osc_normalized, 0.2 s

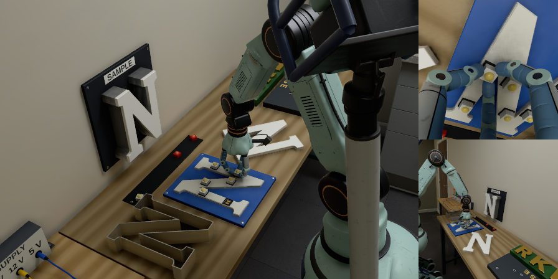R 321 -188 887, 1 2 -100, 15 99 2, 17, tips 0 -14 146, 16 10 146, -14 9 146. Base. Camera -49 793 1798, 34 -72 -60, -92 -39 -5

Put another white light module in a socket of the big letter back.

[0.000, 0.000, 0.000, 0.000, 0.000, 0.000, 0.96, 0.000, -0.034, 0.018, 0.040, 0.030, 0.028, -0.047, 0.031, 0.029, 0.000, 0.000, 0.000]
